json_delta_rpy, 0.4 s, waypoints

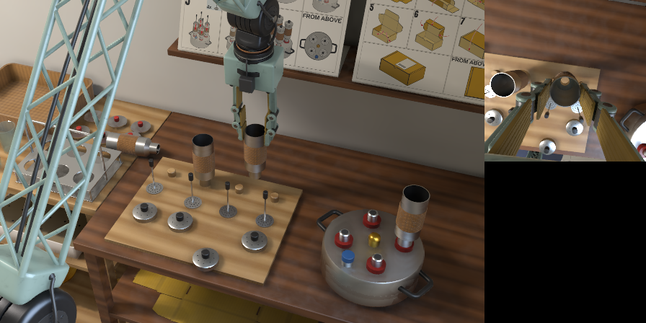R 766 -144 212, 8 0 -100, 1 -100 0, 55. Camera -392 -537 1145, 72 27 -64, 34 -94 0

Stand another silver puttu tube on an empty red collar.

{"arm": {"position": {"x": -77.8, "y": -122.2, "z": 46.3}, "rotation": {"roll": -0.3, "pitch": 0.6, "yaw": -0.1}, "grip": 0.24}}
